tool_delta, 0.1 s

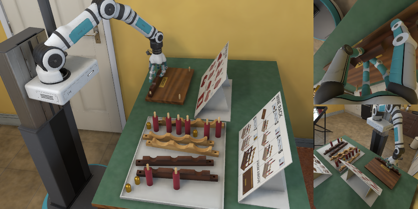R -53 981 1640, 0 100 -5, 96 -2 -26, 20, tips 0 -20 146, 89 -29 145, 9 15 145, -9 15 145, -89 -29 145. Base. Camera 1043, -4 60 80, 100 7 0

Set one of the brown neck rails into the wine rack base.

R500500501500500500501t500500500i500500500m501499500r499499500l500500500
